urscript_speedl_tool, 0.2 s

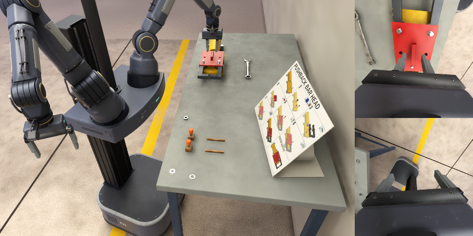R -433 637 614, 0 100 0, -96 0 -26, 110. L 152 762 1481, 0 100 0, -98 0 19, 40. Base. Camera 1712, -4 65 76, 100 7 0

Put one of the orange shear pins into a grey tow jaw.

speedl(in_tool([0.000, 0.000, 0.000, 0.00, 0.00, 0.00]), a=5) # right
rq_move(0) # right
speedl(in_tool([0.185, 0.009, -0.073, 0.00, 0.00, 0.29]), a=5) # left
rq_move(163) # left
set_base([0.000, 0.000, 0.00])
